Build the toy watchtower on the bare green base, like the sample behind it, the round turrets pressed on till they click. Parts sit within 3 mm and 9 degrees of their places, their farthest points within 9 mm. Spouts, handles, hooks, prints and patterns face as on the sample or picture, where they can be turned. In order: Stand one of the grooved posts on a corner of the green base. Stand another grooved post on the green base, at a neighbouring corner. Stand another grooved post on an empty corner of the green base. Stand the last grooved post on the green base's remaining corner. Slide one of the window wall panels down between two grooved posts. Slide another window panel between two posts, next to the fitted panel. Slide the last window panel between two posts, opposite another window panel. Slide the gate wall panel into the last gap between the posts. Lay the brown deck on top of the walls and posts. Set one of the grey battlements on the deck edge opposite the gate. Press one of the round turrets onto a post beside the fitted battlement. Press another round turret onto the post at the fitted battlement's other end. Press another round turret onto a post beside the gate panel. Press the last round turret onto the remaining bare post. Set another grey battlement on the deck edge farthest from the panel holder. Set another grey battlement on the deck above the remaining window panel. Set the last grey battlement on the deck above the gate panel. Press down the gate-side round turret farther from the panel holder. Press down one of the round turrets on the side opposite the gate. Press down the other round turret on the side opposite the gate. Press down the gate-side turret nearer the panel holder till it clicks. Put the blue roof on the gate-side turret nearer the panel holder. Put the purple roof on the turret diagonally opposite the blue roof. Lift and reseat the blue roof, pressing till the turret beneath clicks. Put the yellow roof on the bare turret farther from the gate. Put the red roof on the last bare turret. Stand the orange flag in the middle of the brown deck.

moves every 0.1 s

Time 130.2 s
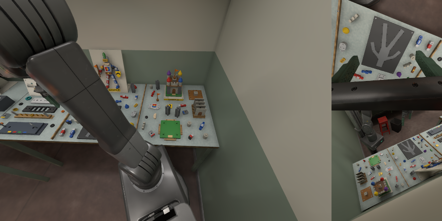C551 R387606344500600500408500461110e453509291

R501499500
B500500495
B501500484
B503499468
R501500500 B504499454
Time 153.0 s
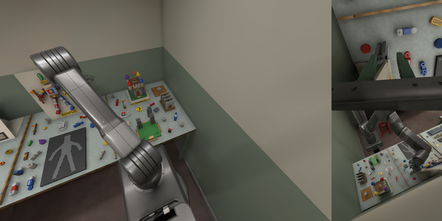C551 R358655402500600500535500406037e409555337

R488499504500495500500
hold
hold
hold
hold
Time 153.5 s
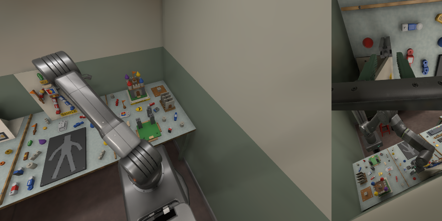C551 R355655403501600500540499408037e407558338

hold
hold
R502499500
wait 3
R500506500500496501500
R498514501500493501500
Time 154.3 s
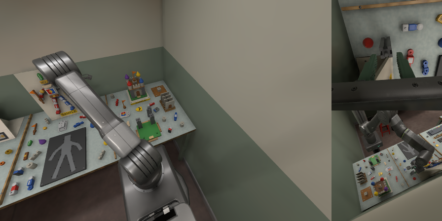C551 R355656404500600500542500409037e407558338

R499521501500495500500
R500522500
R501518499
R501512499
R501506499
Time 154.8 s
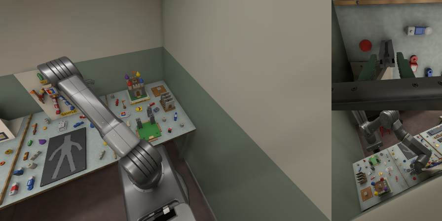C551 R354667404500600500546500411037e405564340

hold
hold
R501499500501500500478
hold
hold
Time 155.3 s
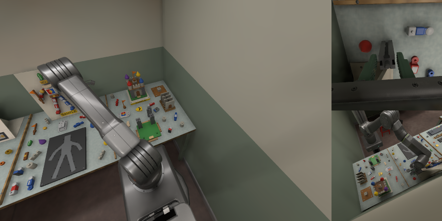C551 R354667404500600500546500411037e404564340

hold
hold
hold
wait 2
R502490499
R502480498
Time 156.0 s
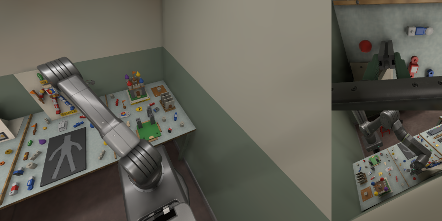C551 R354666404500600500546500411027e405563339

R505470495500501500500
R509466490500504500500
R522474475500511500500
R534488461499518500500
R540495454500520500500
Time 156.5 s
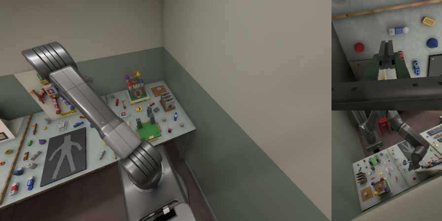C551 R363654394500600500531500405027e413546332

R541498454500521500500
R541498454499521500500
R542498455499521500500
R544498457500521500500
R547498459499522500500
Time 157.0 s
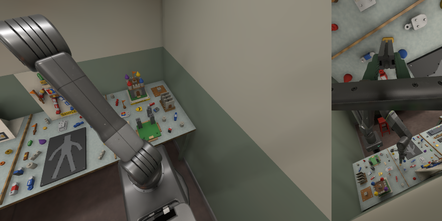C551 R385653369500600501491501400027e426528318

R549498462499522500500
R551499464499522499500
R553499467500522499500
R554498470500522500500
R555498474500521500500
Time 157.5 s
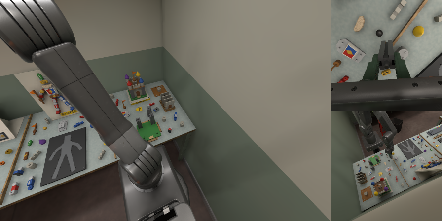C551 R413652350500600500450500413027e441516308

R557498477499521500500
R558498480499521500500
R559499482500521499500
R558499483500521499500
R556499484500520499500
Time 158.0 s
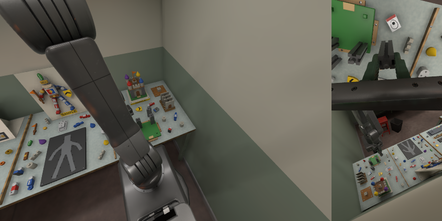C551 R445652339500600500420499440027e457510301

R550500486500517499500
R541502489500514499500
R527507493500510500500
R515510497500505500500
R506508499
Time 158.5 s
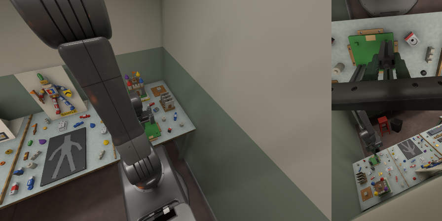C551 R464654334499600500408499460027e463509303

R501503500500500499500
hold
hold
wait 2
R499500500
hold
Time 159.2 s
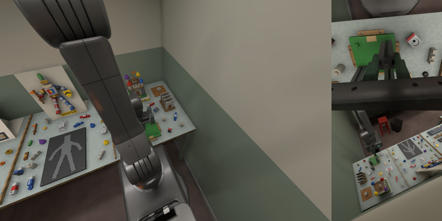C551 R464655334500600500408500460027e463509304

R499500500
hold
hold
R500506500
R500512500500501499500
R500513500
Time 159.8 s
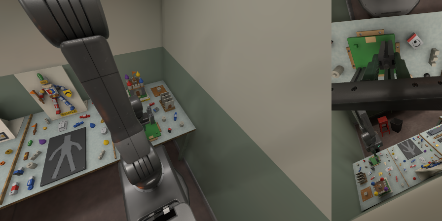C551 R464659334501600500408501461027e460511308

R500510500
R501508499
R501508499
R500508500
R500508500
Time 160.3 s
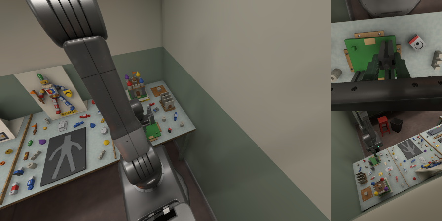C551 R464663334501600500408501461027e455514315

R500506500
hold
hold
R500500500
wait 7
R500500500500500500515
hold
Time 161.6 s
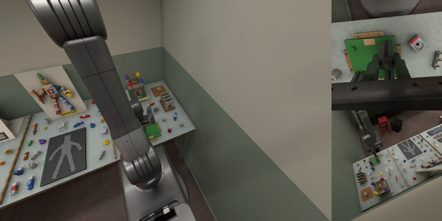C551 R464663334501600500408501461027e455515316

hold
hold
R500498499
R500492499
R501484500
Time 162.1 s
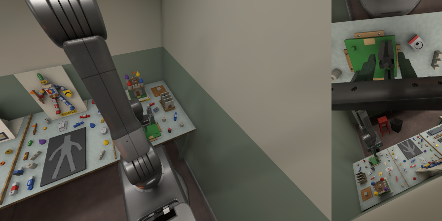C551 R464662334501600500408501461042e456513314

R501472501
R502465506500502500500
R504472525498509499500
R506483545495516499508
R507493557493520499500
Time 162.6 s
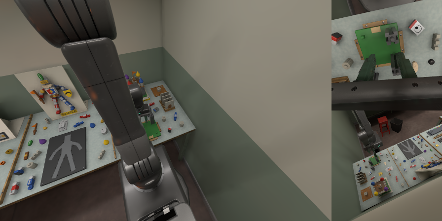C551 R465648345502600496404501473042e466509303

R508498560494521499500
R508500560494521499500
R507502557495520500500
R506507548496517501500
R505513537497513500500
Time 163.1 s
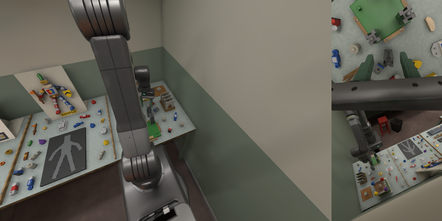C551 R469649376498599485401500511050e466518328

R503516522498508500500
R500515509
R500509501501501500500
hold
R500499498500500500500
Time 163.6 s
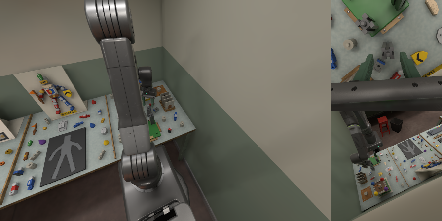C551 R470655382497599483402500519050e466523337

R500499499
hold
R500501499
R499507499
R499514499
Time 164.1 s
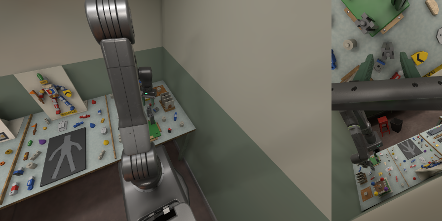C551 R469656382497598483402500519050e466524338

R499522499
R499526499
R499526499
R500523499
R500518499
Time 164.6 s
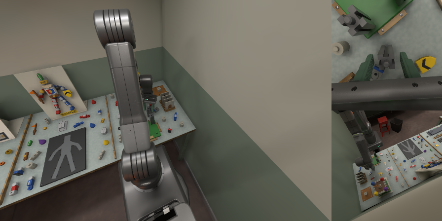C551 R469670382497598483402500519050e464531347

R500511499
R500505499
hold
hold
R500499499500500500466
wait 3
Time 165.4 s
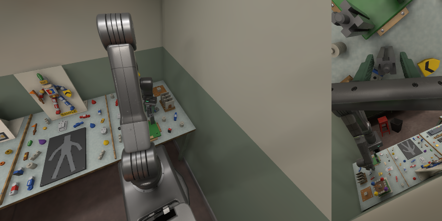C551 R469673382497598483402500519050e463533349

hold
hold
hold
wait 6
R500499498
hold
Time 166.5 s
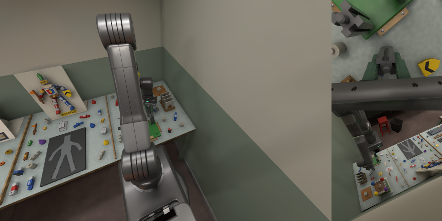C551 R469673382497598483402500519027e463533349

hold
R500498500
R500490500
R500480499
R500469498
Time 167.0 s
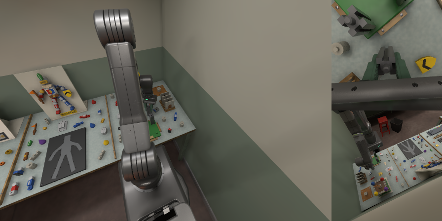C551 R469667382497598483402500519027e464531346

R500461499
R500456499
R501454497500499500500
R503454490500496500500
R507457481500492500500
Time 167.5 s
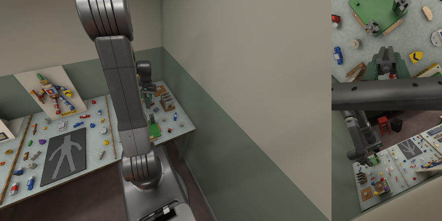C551 R470643379497599483401500514027e467518328

R513467467500486500500
R518480454500481500500
R521495446499478500500
R522508444499477499500
R520524449500478499500
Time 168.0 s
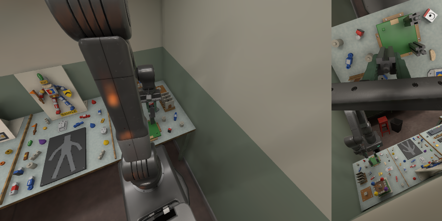C551 R481639354504599483403500476027e472509307

R516536457500482500500
R511541472500488500500
R506541485500494500500
R502533494500497499500
R500522498
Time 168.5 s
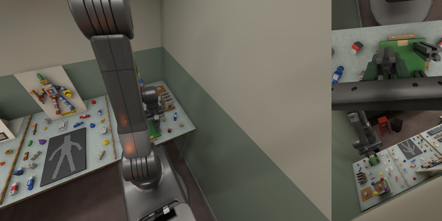C551 R485659342507598484408500460027e470514320

R499511499500500500500
hold
hold
hold
R500506500
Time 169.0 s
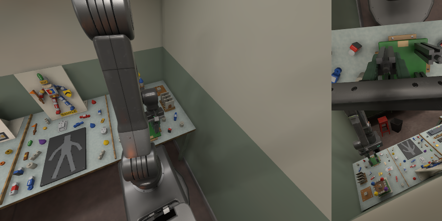C551 R485661343507598484408500461027e469516324

R500512501
R500513501
R500510500
R500508499
R500507499
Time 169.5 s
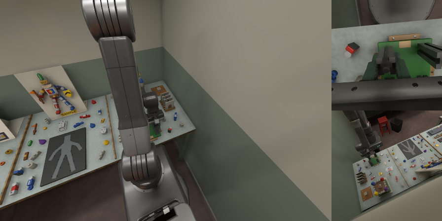C551 R485667343507598484408500461027e468520332

R500508499
R500508499
R500506499
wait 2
R500500500
hold
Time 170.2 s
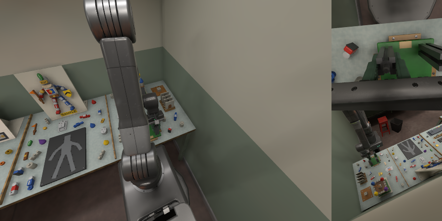C551 R485669343507598484408500461027e467522335

hold
R500500499
hold
hold
hold
hold
R500500499500500500515
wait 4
R500499500
R500498500
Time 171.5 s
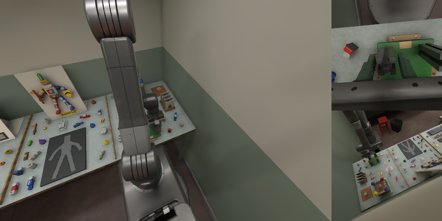C551 R485669343507598484408500461042e467522335

R500493499
R500486498
R500475498
R500466500500501500500
R501460503501503500500
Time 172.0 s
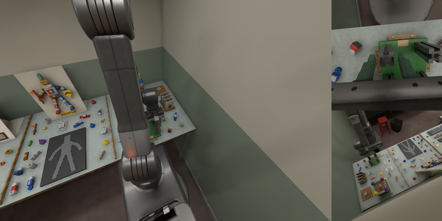C551 R485658343507598484408500461042e470514321

R502463511501506500480
R504478528501516501500
R506493544502525501500
R508502552503528500500
R508504552503529500500
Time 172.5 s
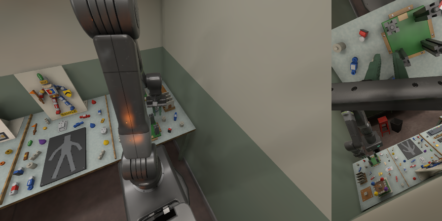C551 R487648360501599486400500494022e474513319

R508504551503529500500
R508504550504529499500
R508504550504529499500
R508504551504528499500
R508504551503528498500
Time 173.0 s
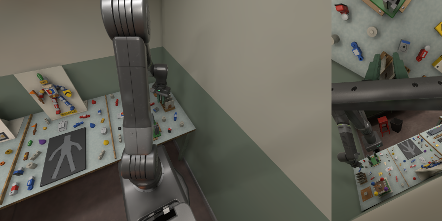C551 R492651389496600493412500548022e477522335

R508504551503529498500
R509503550503529498500
R509503548503528498500
R508504543503525497500
R506506535502520498500
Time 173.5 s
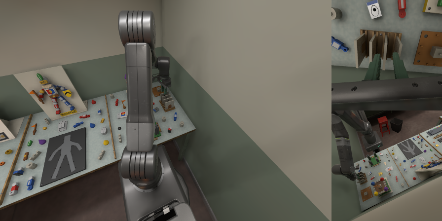C551 R497653416499600499448500586022e479533350

R503509522502513499500
R502511510501506499500
R500506502501502499500
R499501500
hold
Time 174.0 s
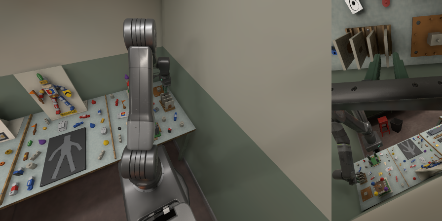C551 R498657423500600500460500592022e479538355

R500499499500500500500
hold
R500501498
R499508498
R498516498
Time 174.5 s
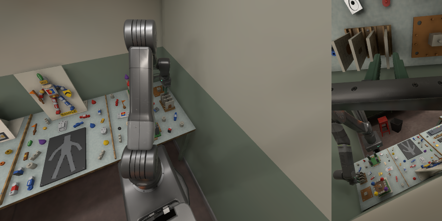C551 R498660423500600500460500592022e479539356

R498524499500501500500
R499526499
R499521499
R499513498
R500506498
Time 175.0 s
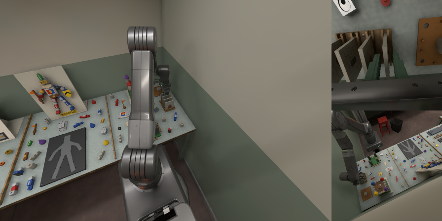C551 R497671423500600500461500592022e479545361

hold
hold
R499499499500500500478
hold
hold
hold
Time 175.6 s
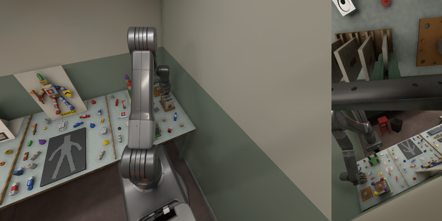C551 R497671423500600500461500592005e479545362

hold
hold
R500490499
R500480499
R500470499
R499462499
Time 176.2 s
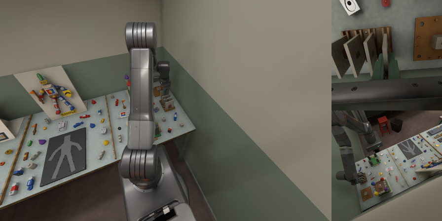C551 R497662423500600500461500592005e479541358

R498457497
R497456493
R493457485
R488460476
R481470464
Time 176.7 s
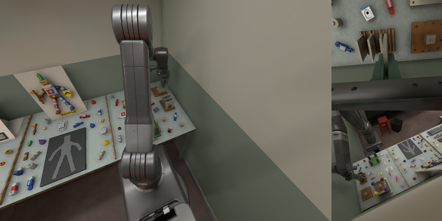C551 R493639415500600500461500592005e478527343

R476482454
R473491448
R472496445
R472498445
R472499445
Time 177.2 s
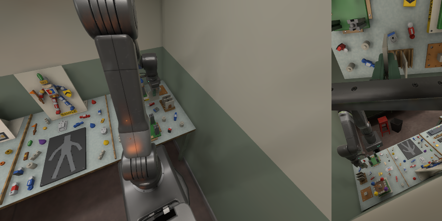C551 R479636386500600500461500592005e472514321

R473499446
R474499448
R476500454
R480502461
R487507475
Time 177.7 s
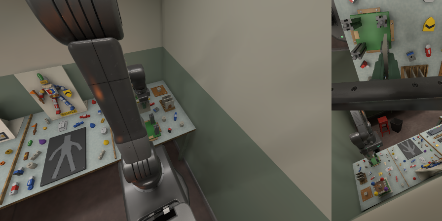C551 R466637362500600500461500592005e470508302

R494510487
R498507495
R499503499
hold
R500499500
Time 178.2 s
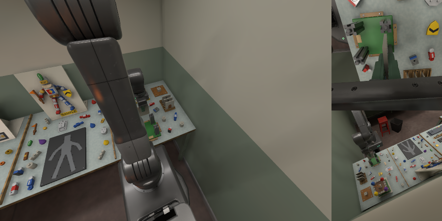C551 R465639360500600500461500592005e469508302

R500500500
R500507500
R500513500
R500515500
R500513500
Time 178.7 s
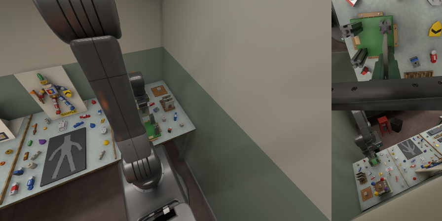C551 R465645360500600500461500592005e467510307

R500511500
R500510499
R500514499
R500519500
R500524500
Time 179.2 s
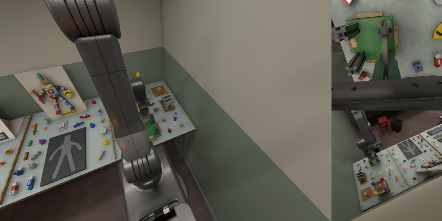C551 R465653360500600500461500592005e464513315

R500527499
R500527499
R500525499
R500520499
R500514499
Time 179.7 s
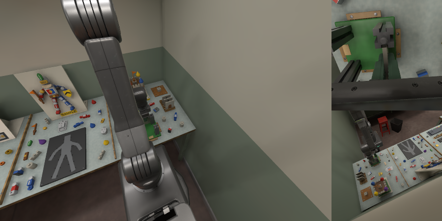C551 R465667360500600500461500592005e459520330

R500509499
R500507499
R500504499
hold
hold
R500500499
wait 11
R500500499500500500515
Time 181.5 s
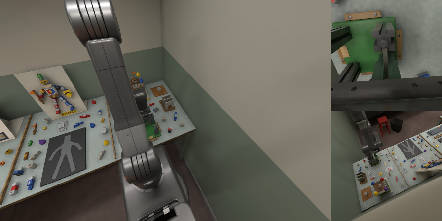C551 R465669360500600500461500592005e457522333

hold
hold
hold
R500498500
R500493500
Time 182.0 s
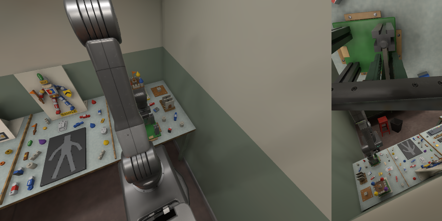C551 R465668360500600500461500592020e458522332

R501487500
R501477499
R501468500
R503462503
R507462508
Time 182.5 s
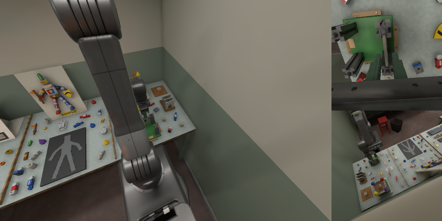C551 R466653361500600500461500592020e463514319

R517472519
R527486531500500500503
R533499539
R535508542
R535512542
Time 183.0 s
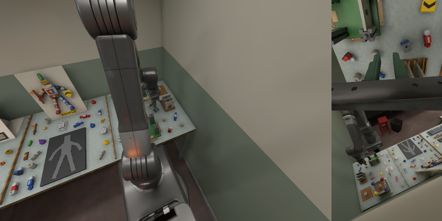C551 R482649380499600500461500592023e471516324

R535513541
R535512541
R534511540
R530510535501499499500
R524508529
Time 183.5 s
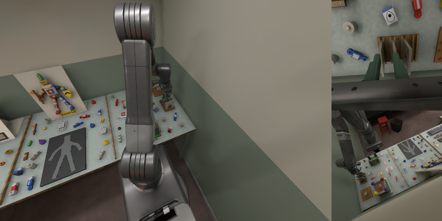C551 R500656401500600500460500592023e480526342

R518506521
R513504514500500500500
R506501507
hold
hold
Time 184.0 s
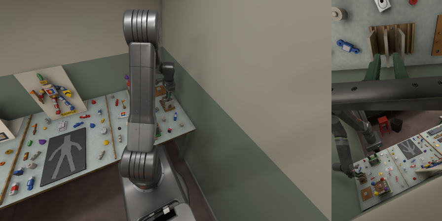C551 R504658407500600500460500592023e483531348

hold
hold
R499508499
R499516499
R499523499500501500500
